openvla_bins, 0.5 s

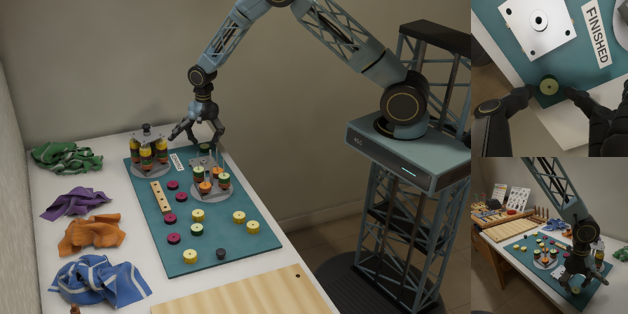R -121 -66 2006, -1 83 55, -99 -10 13, 50, tips 0 -38 176, 30 124 157, 0 35 178, -30 124 157. Camera 1104, 0 -84 -55

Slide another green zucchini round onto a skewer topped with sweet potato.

128 142 138 128 128 128 55 128 135 128 128 128 128 128 121 128 128 128 128
